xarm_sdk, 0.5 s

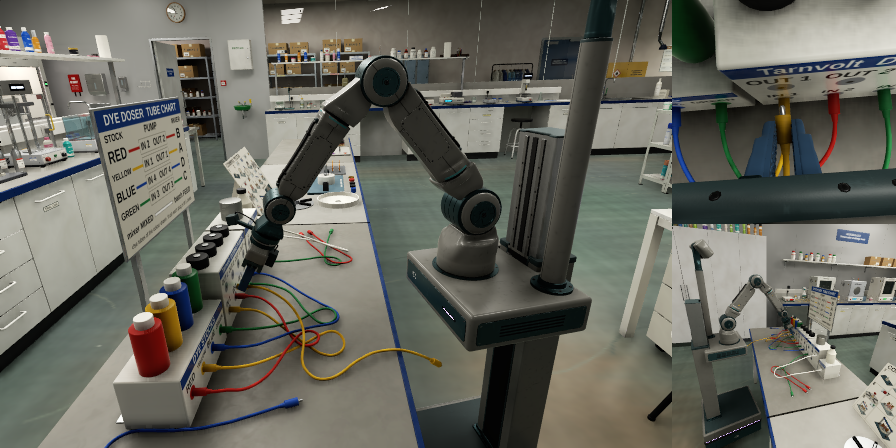R 625 -60 123, 45 -10 -89, -22 -98 0, 13. Base. Camera 581 835 599, -20 -91 -35, -97 22 -3
arm.set_servo_cartesian([625.3, -59.6, 123.1, -179.8, -27.2, -12.6])
arm.set_gripper_position(103)
base.move(0.0, 0.0, 0.0)

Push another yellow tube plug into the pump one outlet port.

arm.set_servo_cartesian([640.3, -63.6, 123.3, -179.8, -27.2, -12.6])
arm.set_gripper_position(0)
base.move(0.1, 0.0, 0.0)
